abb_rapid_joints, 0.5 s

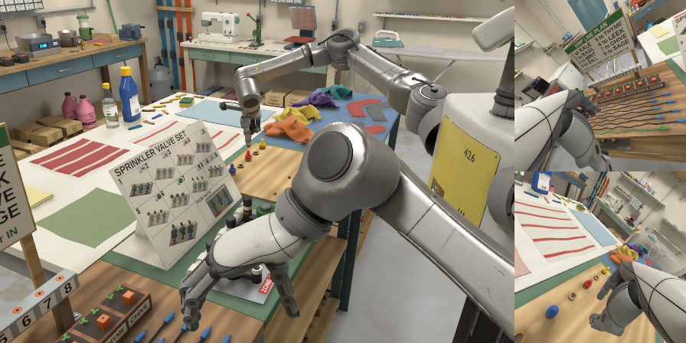R joints 84 90 -101 80 -107 81 -72, 537 -661 986, -1 1 -100, -14 -99 -1, 15, tips 15 28 134, 17 73 136, 7 47 80, -11 44 71. L joints 56 86 -32 133 75 -83 62, 560 333 1179, 0 0 -100, -100 0 0, 104, tips 9 10 133, 25 -112 135, 7 -113 135, -11 -113 131. Torso joints 736. Base. Camera 560 716 1567, -4 -89 -46, -100 4 1
T_ROB_R: MoveAbsJ [83.5,90.1,-101.4,79.6,-107.0,80.8,-71.9], vmax, fine, tool0;
T_ROB_R: g_MoveTo 15.3;
T_ROB_R: Set_thumb [14.9,28.1,134.0];
T_ROB_R: Set_index [16.6,72.7,135.6];
T_ROB_R: Set_middle [6.8,46.5,80.3];
T_ROB_R: Set_ring [-10.7,43.5,70.9];
T_ROB_L: MoveAbsJ [55.7,86.5,-32.1,133.1,75.1,-83.3,61.5], vmax, fine, tool0;
T_ROB_L: g_MoveTo 103.7;
T_ROB_L: Set_thumb [8.8,9.9,133.1];
T_ROB_L: Set_index [24.9,-112.5,134.8];
T_ROB_L: Set_middle [6.5,-112.6,135.3];
T_ROB_L: Set_ring [-11.3,-113.2,131.3];
Set_torso [735.8];
Set_base [0.0,0.0,0.0];

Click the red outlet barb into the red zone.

T_ROB_R: MoveAbsJ [72.5,97.5,-101.1,70.5,-99.8,43.5,-117.8], vmax, fine, tool0;
T_ROB_R: g_MoveTo 15.5;
T_ROB_R: Set_thumb [15.1,29.1,134.7];
T_ROB_R: Set_index [16.4,73.3,135.7];
T_ROB_R: Set_middle [6.8,47.6,80.5];
T_ROB_R: Set_ring [-10.3,43.9,70.5];
T_ROB_L: MoveAbsJ [55.8,86.3,-32.2,133.0,75.0,-83.4,61.4], vmax, fine, tool0;
